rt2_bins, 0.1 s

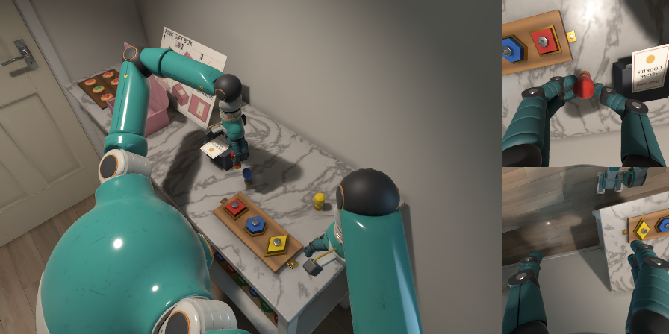R 330 -298 1141, 0 0 -100, 0 100 0, 126, tips 0 -75 146, 12 74 147, -12 74 147. L 391 211 1013, 0 1 -100, 7 100 1, 22, tips 0 19 145, 12 -20 146, -12 -20 146. Base. Camera 89 -449 1702, 33 61 -72, 85 -52 -6

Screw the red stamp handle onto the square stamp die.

0 128 128 128 128 128 128 0 128 128 128 128 128 128 128 128 128 117 111 125 128 128 123 241 128 128 128 128 128 128 128 128 128 128 128 128
